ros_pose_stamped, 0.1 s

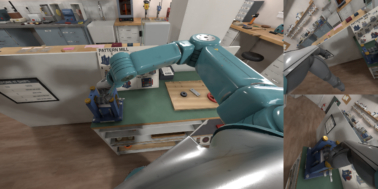R 457 -49 1033, 1 1 -100, 88 48 1, 0, tips 28 51 118, 23 55 125, 5 58 125. L 414 231 1322, 0 0 -100, -100 0 0, 96, tips 15 12 123, 21 -106 124, 4 -106 125. Base. Head -30 48. Camera 130 -38 1383, 58 -34 -74, -50 -87 0
right_pose: {position: {x: 0.4569, y: -0.0491, z: 1.0334}, orientation: {x: 0.511, y: 0.860, z: 0.006, w: 0.001}}
right_gripper: {position: 0.0000}
right_thumb: {thumb_x: 0.0281, thumb_y: 0.0506, thumb_z: 0.1182}
right_index: {index_x: 0.0229, index_y: 0.0551, index_z: 0.1251}
right_middle: {middle_x: 0.0051, middle_y: 0.0578, middle_z: 0.1247}
left_pose: {position: {x: 0.4141, y: 0.2314, z: 1.3218}, orientation: {x: 0.707, y: -0.707, z: 0.000, w: 0.001}}
left_gripper: {position: 0.0960}
left_thumb: {thumb_x: 0.0152, thumb_y: 0.0120, thumb_z: 0.1231}
left_index: {index_x: 0.0212, index_y: -0.1057, index_z: 0.1242}
left_middle: {middle_x: 0.0041, middle_y: -0.1062, middle_z: 0.1253}
base: {forward: 0.0000, left: 0.0000, turn_left: 0.000}
head: {pan: -0.523, tilt: 0.836}

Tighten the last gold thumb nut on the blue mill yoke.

right_pose: {position: {x: 0.4534, y: -0.0530, z: 1.0323}, orientation: {x: 0.515, y: 0.857, z: 0.002, w: 0.001}}
right_gripper: {position: 0.0132}
right_thumb: {thumb_x: 0.0191, thumb_y: 0.0296, thumb_z: 0.1222}
right_index: {index_x: 0.0234, index_y: 0.0657, index_z: 0.1256}
right_middle: {middle_x: 0.0061, middle_y: 0.0654, middle_z: 0.1242}
left_pose: {position: {x: 0.4129, y: 0.2301, z: 1.3224}, orientation: {x: 0.707, y: -0.707, z: 0.000, w: 0.000}}
